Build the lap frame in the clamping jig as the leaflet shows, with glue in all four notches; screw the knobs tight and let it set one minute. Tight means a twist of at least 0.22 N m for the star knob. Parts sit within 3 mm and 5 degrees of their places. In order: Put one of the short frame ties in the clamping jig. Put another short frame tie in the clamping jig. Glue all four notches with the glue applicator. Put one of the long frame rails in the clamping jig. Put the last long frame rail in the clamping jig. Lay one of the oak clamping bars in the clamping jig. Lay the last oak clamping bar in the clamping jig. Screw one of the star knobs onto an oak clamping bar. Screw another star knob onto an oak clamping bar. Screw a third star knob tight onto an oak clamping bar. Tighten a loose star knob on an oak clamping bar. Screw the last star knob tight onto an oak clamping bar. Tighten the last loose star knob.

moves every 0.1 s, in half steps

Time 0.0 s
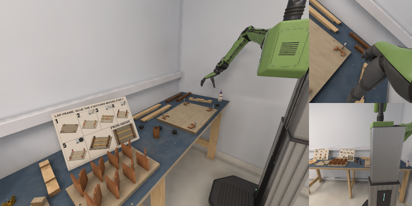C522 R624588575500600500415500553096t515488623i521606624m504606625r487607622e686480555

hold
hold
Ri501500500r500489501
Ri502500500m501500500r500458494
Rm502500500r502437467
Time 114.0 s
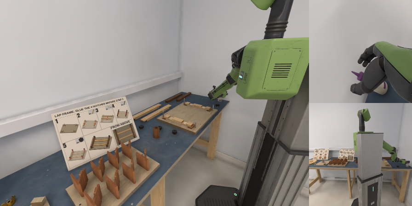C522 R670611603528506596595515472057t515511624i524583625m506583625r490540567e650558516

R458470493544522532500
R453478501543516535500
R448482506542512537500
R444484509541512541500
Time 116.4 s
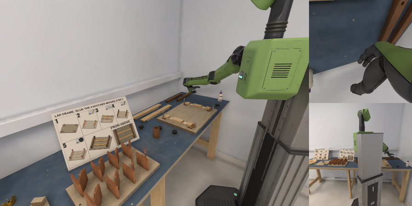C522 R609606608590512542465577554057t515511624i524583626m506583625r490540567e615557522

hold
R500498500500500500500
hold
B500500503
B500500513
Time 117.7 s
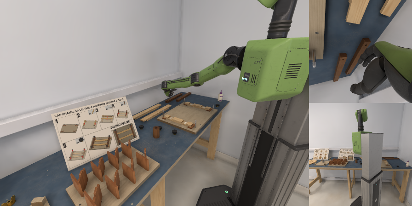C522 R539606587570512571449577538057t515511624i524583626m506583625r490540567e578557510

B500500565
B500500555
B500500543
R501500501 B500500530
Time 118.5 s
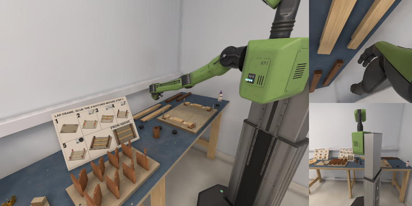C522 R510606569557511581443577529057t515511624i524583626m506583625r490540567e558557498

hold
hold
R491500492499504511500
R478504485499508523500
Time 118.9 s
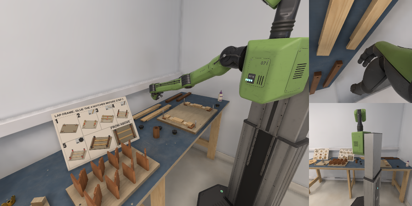C522 R509606568558515580440574530057t515511624i524583626m506583625r490540567e558557498

R467506475495514534500
R459508469495518542500
R452508467494520548500
R451508466494522551500
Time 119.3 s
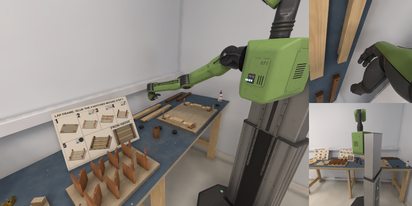C522 R500608562560536571424553537057t515511624i524583626m506583625r490540567e555557495

R450508464493524552500
R448508463491524550500
R448508463490524549500
R447508464489524550500
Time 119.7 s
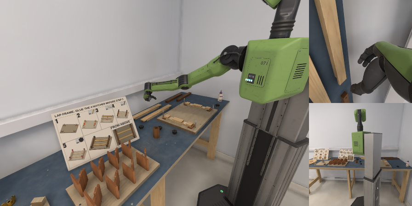C522 R489611554553562558417526549057t515511624i524583626m506583625r490540567e552557492

R447508464489524550500
R451508463487524549500
R455508468488522543500
R463506474488520535500
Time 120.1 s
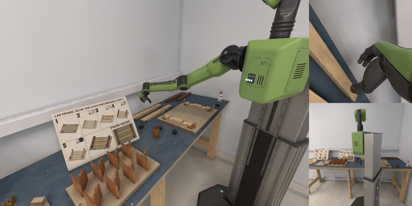C522 R478614546538582544422503562057t515511624i524583626m506583625r490540567e549558490

R477504483492512521500
hold
hold
hold
R500504500
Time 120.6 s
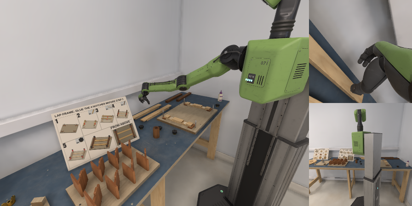C522 R476614545534585540424500565057t515511624i524583626m506583625r490540567e548558488

R500516500e501518501
R500532500e503536503
R500542500e501546501
R500538500e501540501
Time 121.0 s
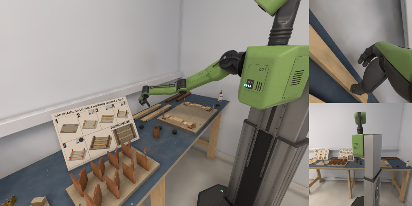C522 R476620545535585540424500565057t515511624i524583626m506583625r490540567e548564489

R500526500e501528501
hold
hold
hold
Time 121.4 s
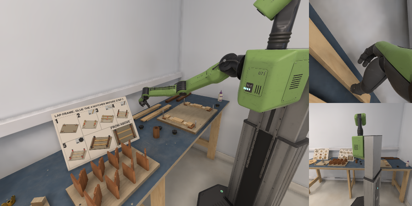C522 R476623545534585540424500565057t515511624i524583626m506583625r490540567e548567489

hold
hold
R501508499e501510501
R501522499e501524501
R499538499e500538500
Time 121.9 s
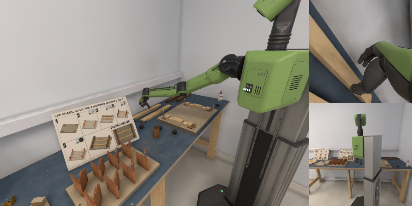C522 R476626545535585540424500565057t515511624i524583626m506583625r490540567e548569489

R497548500e500546500
R499548501e500548500
R500538500e501544501
R500522500e501528501
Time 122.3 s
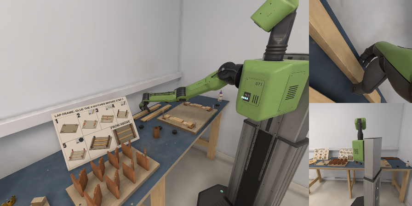C522 R476635545535585540424500565057t515511624i524583626m506583625r490540567e548579488

hold
R501502499500500500500
hold
hold
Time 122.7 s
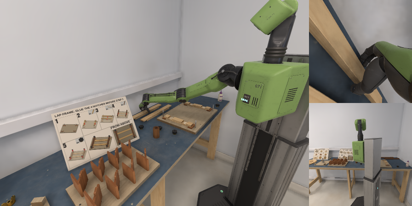C522 R476636545534585541424500565057t515511624i523583626m506583625r490540567e548580489

Rt500505500i500496500m500496500
Ri500495500m500495500
Rt500505500m500495500
Rt500504500i500495500m500495500
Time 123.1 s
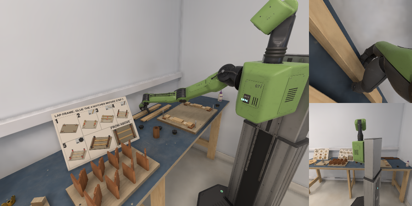C522 R476636545534585541424500565048t515516624i523580626m506577625r490540567e548580489

Rt500504500i501495500m500495500
Rt500504500i501495500m500495500
Rt499504500i501495500m500495500
Rt499503500i500495500m500500499
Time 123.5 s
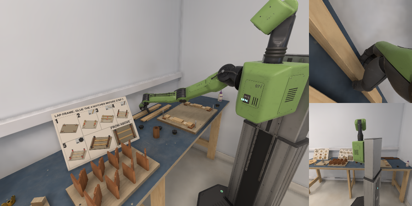C522 R476636545534585541424500565039t515520624i524576626m506573626r490540567e548580489

Rt500499500i500494500m500501500
Ri500494500
Ri500494500
Rt500505499i500496499m500498499r500500499
Rt501515497i500492498m500493498r500500497
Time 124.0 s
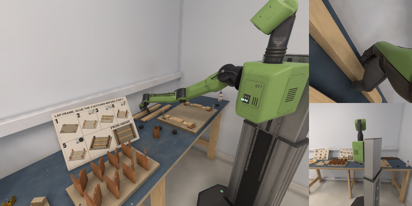C522 R476636545534585541424500565038t515519624i523572626m506574625r490540566e548580489

Rt502524495i499488497m500489497
Rt502525494i499486497m500489497r500500497
Rt502525493i499485496m499488496r500500497
Rr500500497
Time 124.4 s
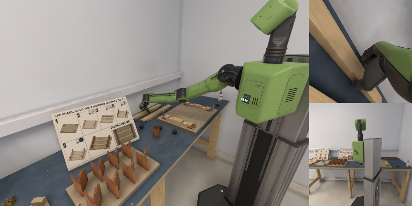C522 R476636545534585541424500565034t515522624i524571625m506572625r490540561e548580489

Rr500500497
Rr500501497
R501498499
R499476493503500497500r500501497
R498448486506500495500
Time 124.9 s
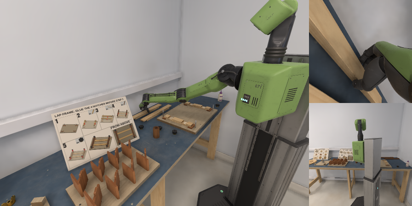C522 R476635544535584541424500565034t515522624i524571625m506572625r490541558e549580489

R498420467509500495500t501522494i498487497m500489497r500501498
R502408445510500496500t501520495i498488497m500491497r500501499
R509416423510496499500t501522494i498487497m500489497r500501499
R520434408510492499500t502525493i499485496m499488496
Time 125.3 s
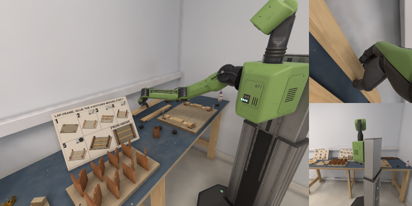C522 R476618534536580547423497564034t515522624i523571625m506572625r490543556e552580493

R534452400512484495500
R547462399512476489500
R554464396514468485500m500488496
R549460395511462485500
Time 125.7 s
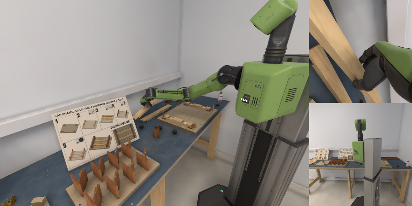C522 R485609513531573560413497549034t515522624i524571625m506571625r490543555e560582497

R519448398505460493500
R480434405497462503500
R447424419491468511500
R430418434488476516500
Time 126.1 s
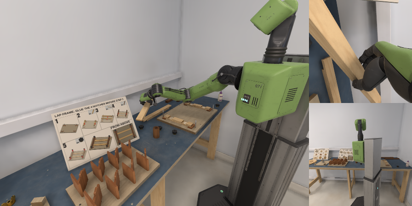C522 R482596494513574566403495524034t515522624i524571625m507571625r490543555e557584494

R425410443488480516500
R429404448488478513500
R435402448492476512500
R444402449497476511500
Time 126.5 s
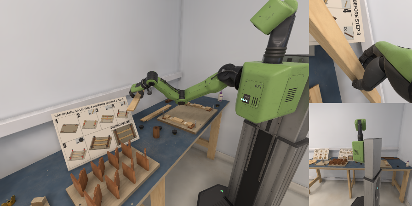C522 R467579483497579561401488511034t515522624i524571625m507571625r490543555e543582482

R452406455498478513500
R461420462499482514500
R479454479499488511500
R493484493
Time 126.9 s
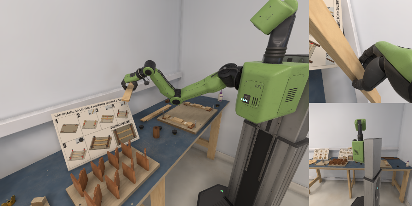C522 R457561474480579558402479496034t515522624i524571625m507571625r490543555e535578474

hold
hold
R501498499
hold
R501498499
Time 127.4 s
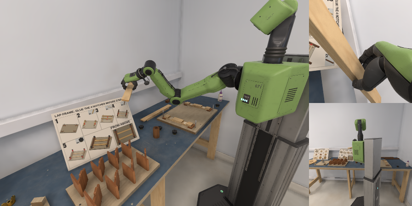C522 R457560474480579558403478495034t515522624i524571625m507571625r490543555e535578474

hold
hold
R500498497 B500500503
B500500509
B500500519
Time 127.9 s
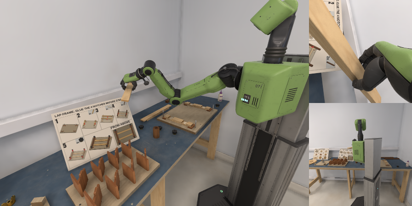C522 R456560472479579558403478494034t515522624i524571625m507571625r490543555e534578473

B500500530
B500500540
R500498497 B500500548
R500498497 B500500556
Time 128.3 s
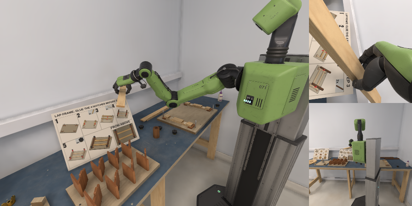C522 R450560453473579555404478484034t515522624i524571625m507571625r490543555e527578461

R500500497 B500500563
R501500497500500500500 B500500570
R501498497 B500500575
B500500579
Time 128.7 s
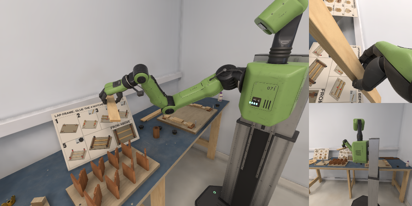C522 R443560409461579547410478462034t515522624i524571625m507571625r490543555e518578439

B500500581
R504498499 B500500582
B500500583
B500500582
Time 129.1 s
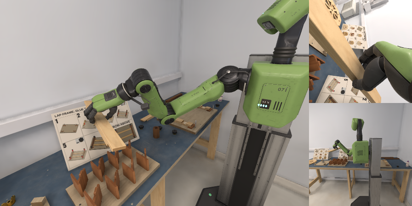C522 R447560369452579538420478444034t515522624i524571625m507571625r490543555e513578411

B500500579
B500500575
B500500570
R500498500 B500500564
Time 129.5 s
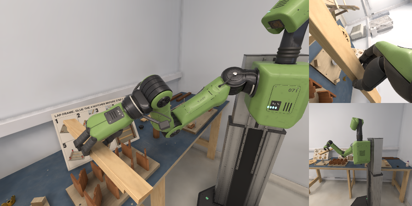C522 R461560325444579525436478426034t515522624i524571625m507571625r490543555e514578384

B500500558
Rt503526493i498486497 B500500550
B500500540
R502498502 B500500531
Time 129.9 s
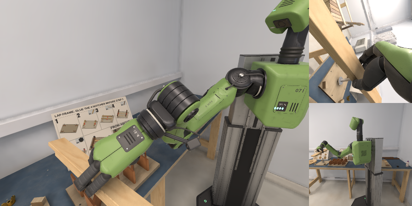C522 R474560302441579517447478418034t516522624i524571626m507571625r490543555e519578366

B500500521
R500498502 B500500511
R500498502 B504500503
R499498502 B516500499
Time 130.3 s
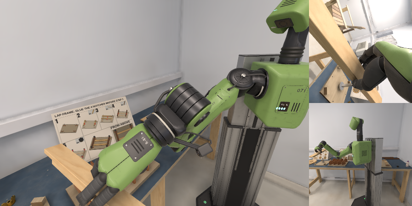C522 R476560297441579515450478416034t516522624i524571626m507571625r490543555e520578362

B531500499
B544500500
R499506489 B554500500
B559500500
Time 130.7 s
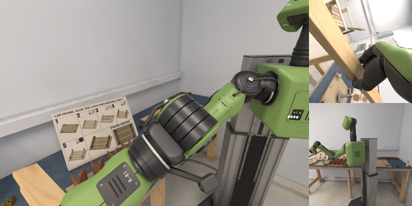C522 R472560277441579515450478416034t516522624i524571626m507571625r490543555e517578345

B559500500
B555500500
B547500500
R501496502500500500500 B534500500
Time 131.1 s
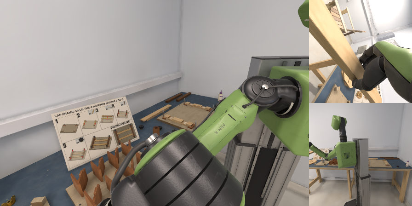C522 R467561255441579515450478416034t516522624i524571626m507571625r490543555e512578323

B519500500
B506500499
R504494509 B500500495
B499500489
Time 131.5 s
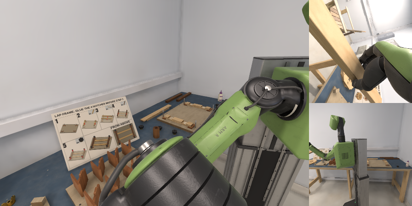C522 R466560254441579516449478417034t516522624i524571626m507571625r490543555e510578318

Rt501526492 B499500482
B500500475
R500498502 B500500469
B500500463
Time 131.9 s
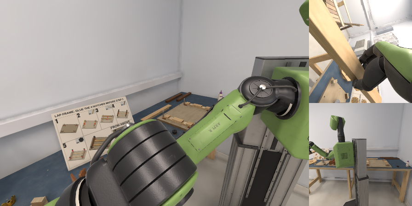C522 R458560267442579520442478421034t516522624i524571626m507571625r490543555e508578326

B500500458
B500500453
R500500500 B500500448
B500500443
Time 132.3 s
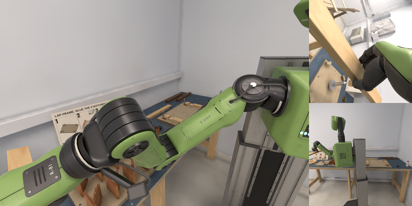C522 R446560292446579529432478430034t516522624i524571626m507571625r490543555e504578342

R502498504 B500500438
B500500434
R502498502500500500500 B500500430
B500500426
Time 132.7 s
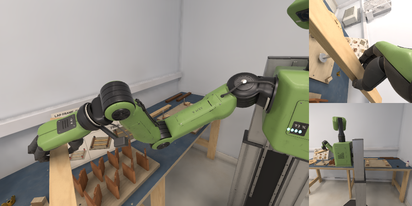C522 R436560328453579539419478445034t516522624i524571626m507571625r490543555e503578365

B500500423
R500498502 B500500420
B500500418
B500500416
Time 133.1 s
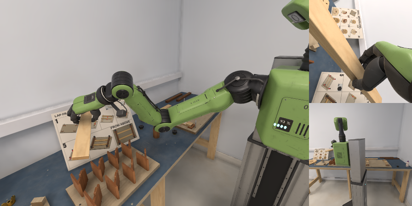C522 R434560373463579549408478466034t516522624i524571626m507571625r490543555e508578393

B500500415
B500500413
B500500412
B500500411
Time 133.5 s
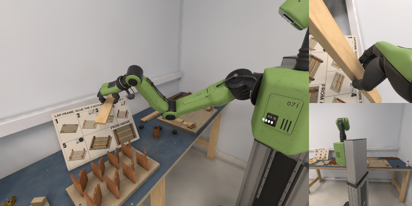C522 R444560421477579557403478491034t516522624i524571626m507571625r490543555e520578421

B500500412
B500500413
B500500413
B500500416
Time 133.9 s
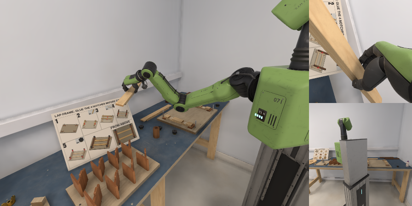C522 R465560464492579561404478516034t516522624i524571626m507571625r490543555e539578445

B500500418
B500500420
B500500423
B500500426
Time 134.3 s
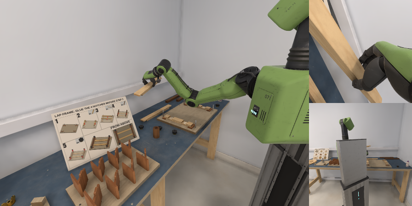C522 R490560494505579561409478535034t516522624i524571626m507571625r490543555e561578462

B500500429
B500500433
B500500439
B500500444
